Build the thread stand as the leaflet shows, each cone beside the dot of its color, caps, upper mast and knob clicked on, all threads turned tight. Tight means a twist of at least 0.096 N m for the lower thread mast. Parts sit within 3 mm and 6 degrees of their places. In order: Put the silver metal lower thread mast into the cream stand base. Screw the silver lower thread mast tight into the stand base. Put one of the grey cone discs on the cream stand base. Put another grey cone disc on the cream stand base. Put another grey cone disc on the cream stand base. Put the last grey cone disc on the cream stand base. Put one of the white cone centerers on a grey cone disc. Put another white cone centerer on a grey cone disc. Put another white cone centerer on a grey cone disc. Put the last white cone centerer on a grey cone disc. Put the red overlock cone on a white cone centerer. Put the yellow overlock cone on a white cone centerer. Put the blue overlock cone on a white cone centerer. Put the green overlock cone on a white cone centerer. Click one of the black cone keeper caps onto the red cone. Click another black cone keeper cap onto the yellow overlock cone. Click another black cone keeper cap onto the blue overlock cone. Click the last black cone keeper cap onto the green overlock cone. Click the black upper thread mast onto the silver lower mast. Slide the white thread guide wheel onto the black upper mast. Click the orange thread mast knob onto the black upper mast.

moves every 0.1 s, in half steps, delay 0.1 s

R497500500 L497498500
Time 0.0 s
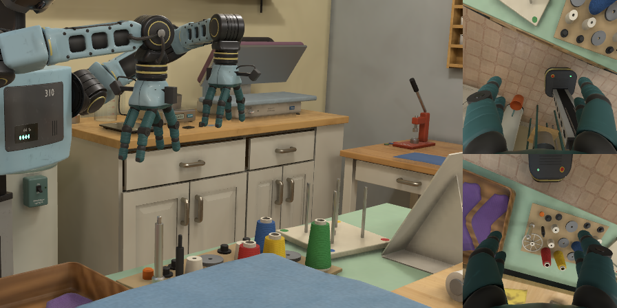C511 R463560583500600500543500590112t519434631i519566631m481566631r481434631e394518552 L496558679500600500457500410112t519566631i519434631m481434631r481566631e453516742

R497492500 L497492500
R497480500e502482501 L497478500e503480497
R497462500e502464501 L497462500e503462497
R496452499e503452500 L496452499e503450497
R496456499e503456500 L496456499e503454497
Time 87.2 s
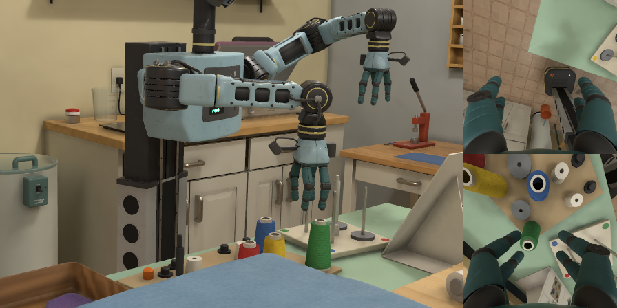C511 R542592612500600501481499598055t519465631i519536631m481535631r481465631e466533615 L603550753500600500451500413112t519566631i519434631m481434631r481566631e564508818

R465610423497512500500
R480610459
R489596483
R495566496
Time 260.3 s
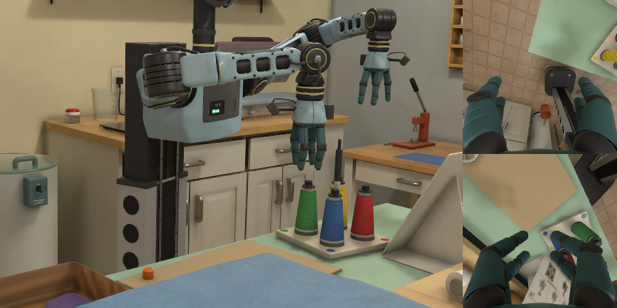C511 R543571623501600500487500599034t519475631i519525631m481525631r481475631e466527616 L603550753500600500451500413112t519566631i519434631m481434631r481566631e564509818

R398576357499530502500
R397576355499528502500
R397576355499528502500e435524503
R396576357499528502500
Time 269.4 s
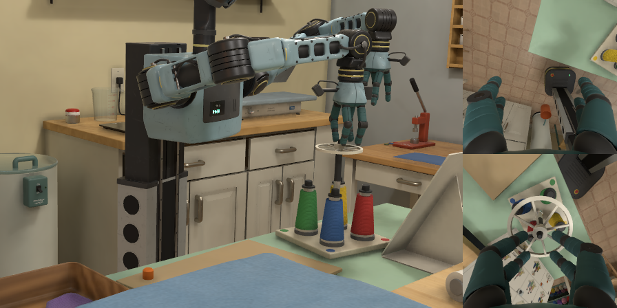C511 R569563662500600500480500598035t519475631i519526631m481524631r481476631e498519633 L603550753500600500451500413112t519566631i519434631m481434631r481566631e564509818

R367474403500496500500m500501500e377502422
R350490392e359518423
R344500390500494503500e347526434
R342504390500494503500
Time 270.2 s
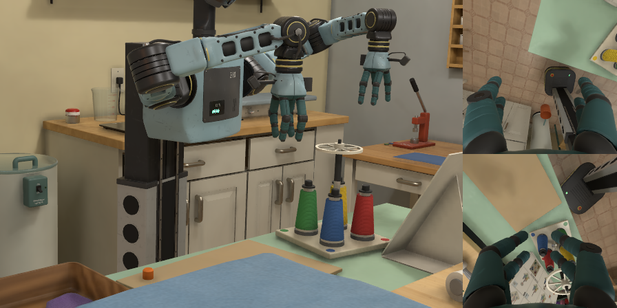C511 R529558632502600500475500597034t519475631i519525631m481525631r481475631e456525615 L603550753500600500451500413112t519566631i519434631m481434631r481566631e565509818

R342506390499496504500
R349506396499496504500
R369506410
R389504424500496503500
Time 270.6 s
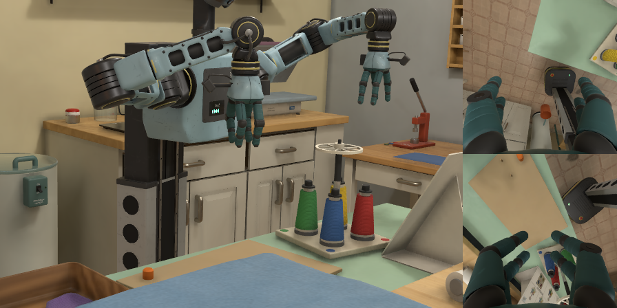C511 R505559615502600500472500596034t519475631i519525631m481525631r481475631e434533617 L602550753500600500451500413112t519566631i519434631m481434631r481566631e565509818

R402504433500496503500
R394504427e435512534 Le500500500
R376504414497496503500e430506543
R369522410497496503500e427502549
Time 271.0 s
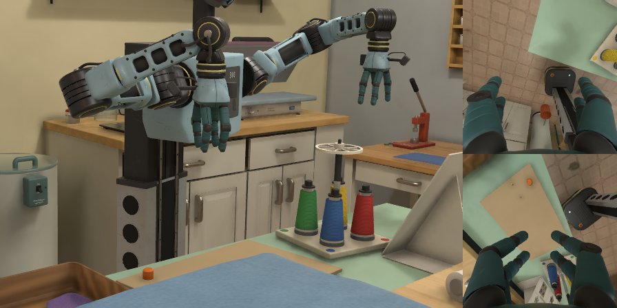C511 R489560603501600501470499596034t519475631i519525631m481525631r481475631e422538622 L603550753500600500451500413112t519566631i519434631m481434631r481566631e565509818

R375546416497496503500e432500550
R404578434497496503500e443502543
R438602458
R467618480
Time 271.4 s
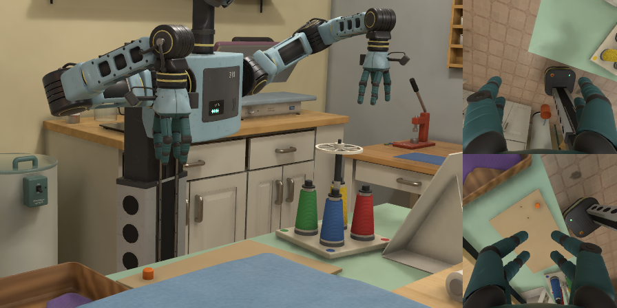C511 R472564591501600501469499595034t519475631i519525631m481525631r481475631e411539629 L602550753500600500451500413112t519566631i519434631m481434631r481566631e565509818

R485624493
R493626499
R496626502
R497626503e495504503
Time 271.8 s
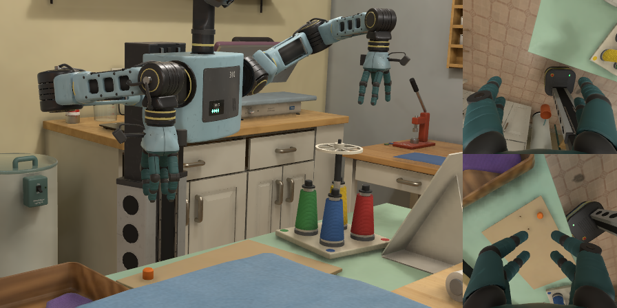C511 R467584587500600500468500595034t519475631i519525631m481525631r481475631e407539633 L603550753500600500451500413112t519566631i519434631m481434631r481566631e565509818

R497626503e500504497
R497616503e502506494
R497602503e506502492
R497572503e505502491
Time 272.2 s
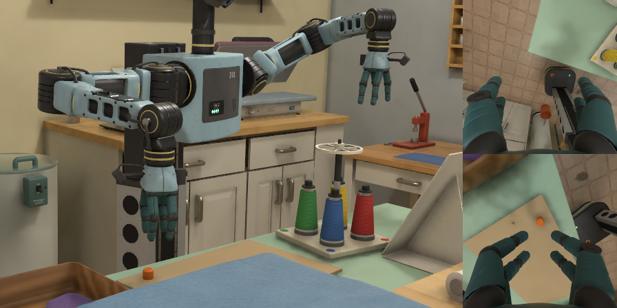C511 R466601586499600500468500595034t519475631i519525631m481525631r481475631e407539633 L602550753500600500451500413112t519566631i519434631m481434631r481566631e565509818

R497542503e504502495
hold
hold
hold
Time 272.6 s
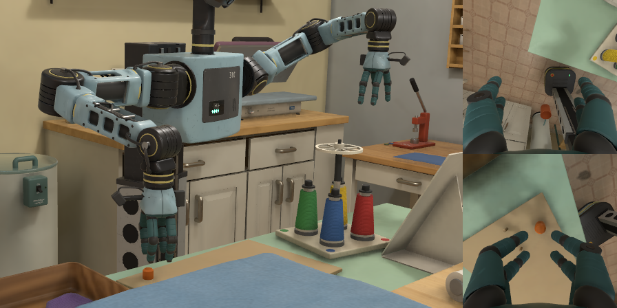C511 R466613587500600500468500595034t519475631i519525631m481525631r481475631e408539632 L602550753500600500451500413112t519566631i519434631m481434631r481566631e565509818

hold
hold
hold
R500498503
R502498504
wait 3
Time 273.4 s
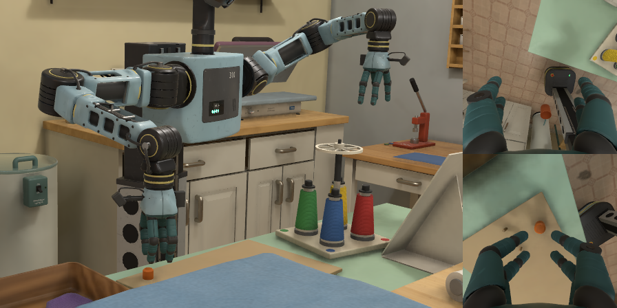C511 R466613587500600500468500595034t519475631i519525631m481525631r481475631e408539632 L602550753500600500451500413112t519566631i519434631m481434631r481566631e565509818

R499516502
R499534502
R499548502
R497550503
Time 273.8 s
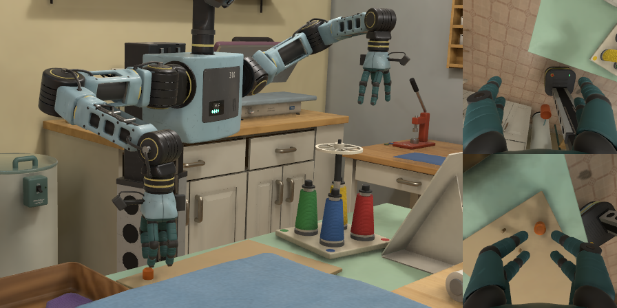C511 R467616587500600500468500595034t519475631i519525631m481525631r481475631e408539632 L602550753500600500451500413112t519566631i519434631m481434631r481566631e565509818

R497536503
hold
R500506503
hold
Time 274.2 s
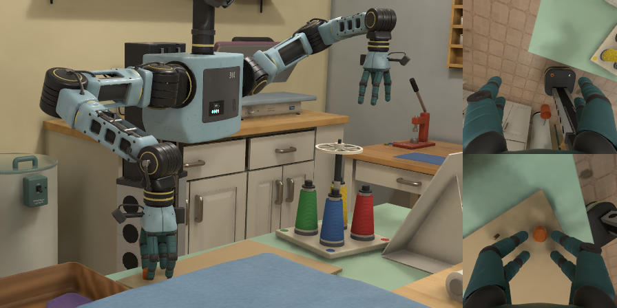C511 R466622587500600500468500595034t519475631i519525631m481525631r481475631e409540631 L602550753500600500451500413112t519566631i519434631m481434631r481566631e565509818

hold
hold
Rt500504500i500495500m500496500r500505500
hold
Rt500504500i500495500m500496500r500505500
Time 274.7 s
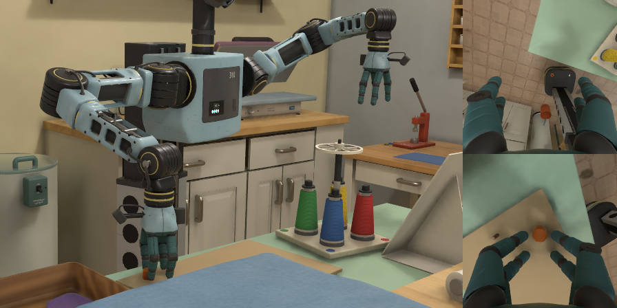C511 R467622587500600500468500595032t519476631i519524631m481525631r481476631e410540630 L602550753500600500451500413112t519566631i519434631m481434631r481566631e565509818

Rt500504500i500495500m500496500r500505500
Rt500504500i500495500m500496500r500505500
Rt500504500i500495500m500496500r500505500
Rt500502500i500499500m500496500r500505500
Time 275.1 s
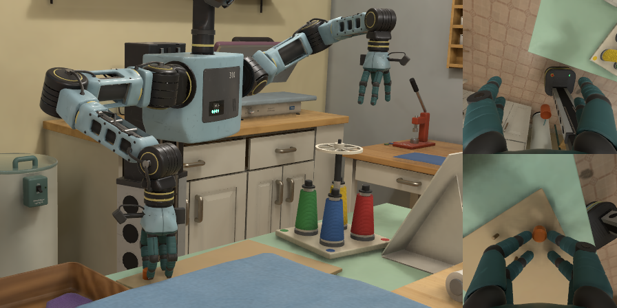C511 R467622587500600500468500595020t519481631i519518631m481519631r481483631e410540630 L602550753500600500451500413112t519566631i519434631m481434631r481566631e565509818

Rt500499500m500496500r500505500
Rm500496501r500505500
Rm500496501
Rm500495500
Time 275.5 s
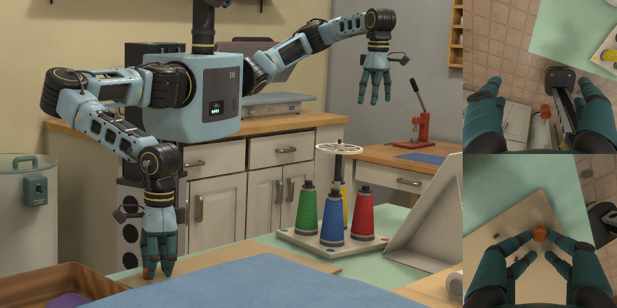C511 R467622587500600500468500595021t519481631i519518631m481515631r481488631e409540631 L602550753500600500451500413112t519566631i519434631m481434631r481566631e565509818

Rt500502500i500496499m500497499r500503499
Rt500503499i500495498m500497498r500504498
Rt500504499i500494498
R499494502i500495499r500503499
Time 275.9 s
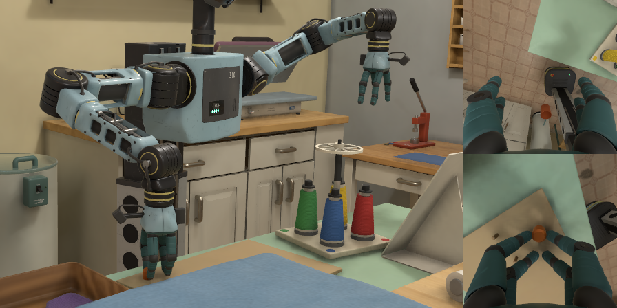C511 R467622587500600500468500595019t519481631i519516631m481511630r481492630e409540631 L602550753500600500451500413112t519566631i519434631m481434631r481566631e565509818

R499474502
R499446502
R499410502
R500382503e483500514
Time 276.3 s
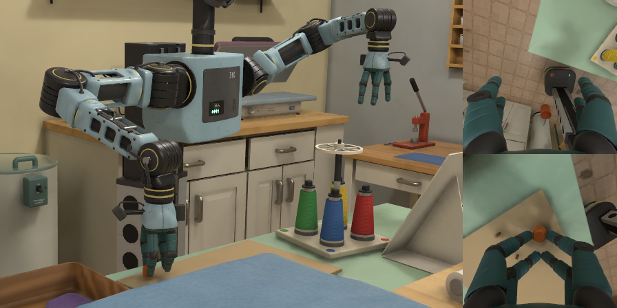C511 R467619587500600500468500595018t519482631i519516631m481510630r481494630e409539631 L602550753500600500451500413112t519566631i519434631m481434631r481566631e565509818

R511366512e488504511
R526360522
R555372544
R583388562
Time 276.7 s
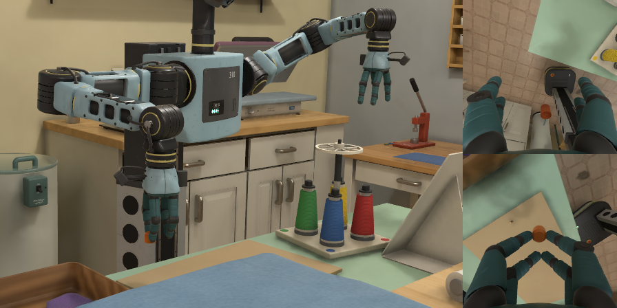C511 R468600588500600499468501595018t519482631i519516631m481510630r481494630e406539634 L602550753500600500451500413112t519566631i519434631m481434631r481566631e565509818

R609410582
R624428594
R635440604
R640446607
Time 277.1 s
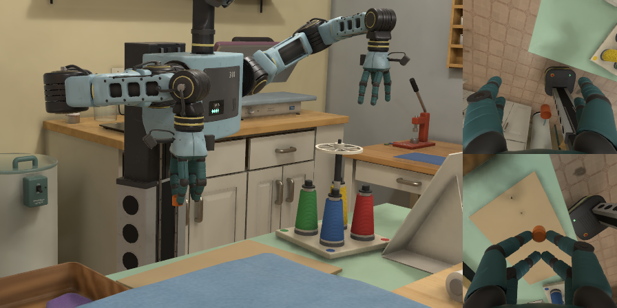C511 R483584598500600499468501595018t519482631i519516631m481510630r481494630e412539628 L602550753500600500451500413112t519566631i519434631m481434631r481566631e565509818

R643450607
R644452608503500497500
R644452608e649486453
R644452611e657478465
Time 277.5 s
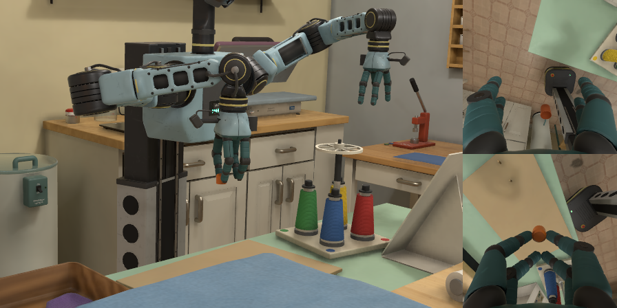C511 R504576614499600499468500595018t519482631i519516631m481510630r481494630e430538618 L602550753500600500451500413112t519566631i519434631m481434631r481566631e565509818

R644452611e669472480
R643452610e673468497
R643452610e670468513
R641452611e670464531
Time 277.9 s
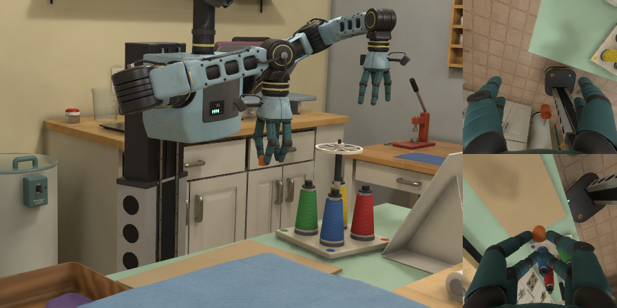C511 R527569630499600500468500595018t519482631i519516631m481510630r481494630e455534614 L603550753500600500451500413112t519566631i519434631m481434631r481566631e565509818

R641454611e666464548
R641454611e659456566
R638456609e646448581
R632458604e631448592
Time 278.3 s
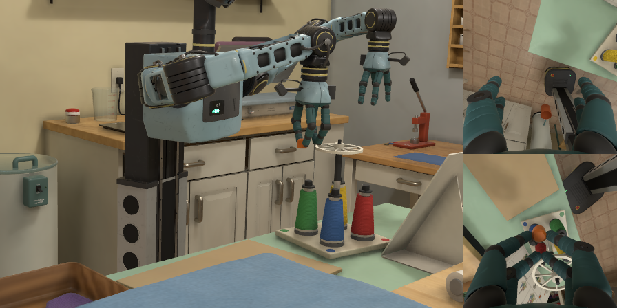C511 R546563645499600500468499595018t519482631i519516631m481510630r481494630e481528619 L603550753500600500451500413112t519566631i519434631m481434631r481566631e565509818

R607474585
R579490561
R546500536
hold
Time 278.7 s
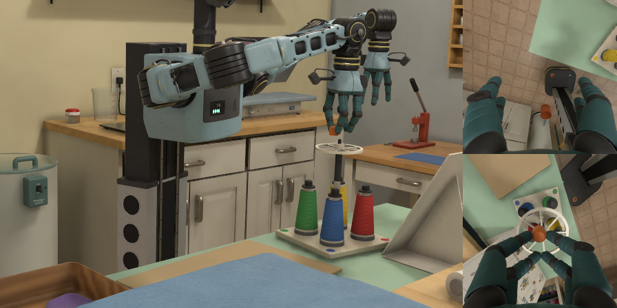C511 R566557660499600500468499595018t519482631i519516631m481510630r481494630e499522632 L603550753500600500451500413112t519566631i519434631m481434631r481566631e564509818

R506502505
hold
hold
hold
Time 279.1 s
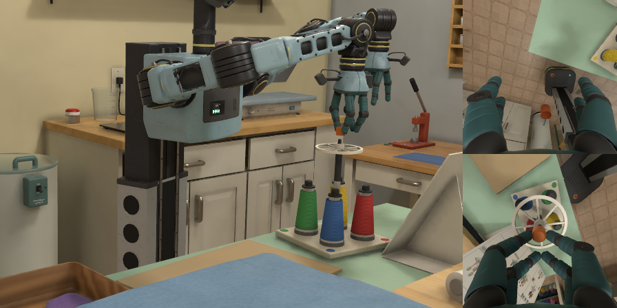C511 R570558663500600500468500595018t519482631i519516631m481510630r481494630e501522635 L603550753500600500451500413112t519566631i519434631m481434631r481566631e564509818

hold
hold
R494500498
hold
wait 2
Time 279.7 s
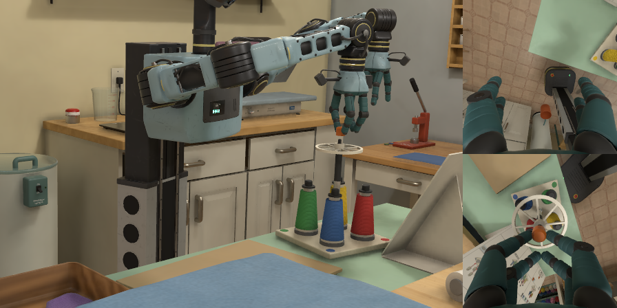C511 R570558663500600500468500595018t519482631i519516631m481510630r481494630e501522634 L603550753500600500451500413112t519566631i519434631m481434631r481566631e564509818

hold
R496506499
R494512500
R494518500
R497518500
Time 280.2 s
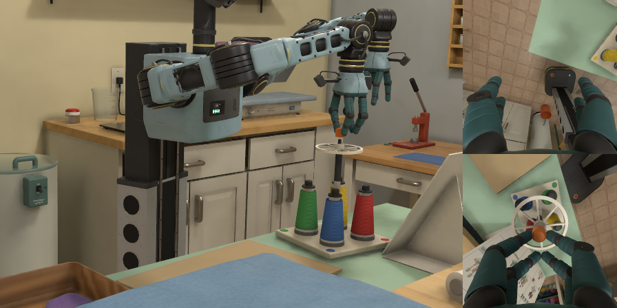C511 R570559663500600500468500595018t519482631i519516631m481510630r481494630e501522634 L603550753500600500451500413112t519566631i519434631m481434631r481566631e564509818

R497514500
hold
hold
hold
